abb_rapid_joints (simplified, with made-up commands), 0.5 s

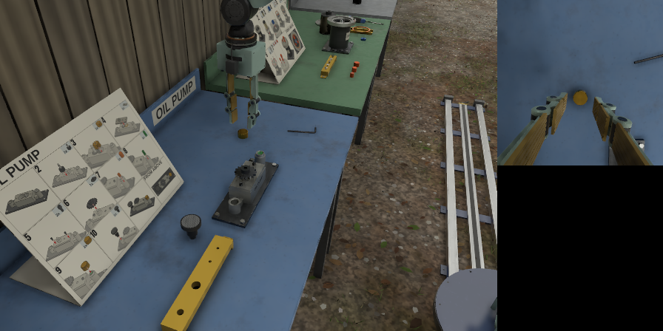R joints -1 55 73 0 52 -79, 986 23 71, 0 0 -100, -99 17 0, 54. Torso joints 143. Camera 581 1038 700, 28 -75 -60, -94 -35 -1
MoveAbsJ [-1.3,55.2,73.0,0.2,51.8,-78.9], v10, fine, tool0;
g_MoveTo 53.9;
Set_torso [143.3];

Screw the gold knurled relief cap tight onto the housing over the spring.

MoveAbsJ [-1.4,56.7,73.5,0.1,49.8,-78.8], v60, fine, tool0;
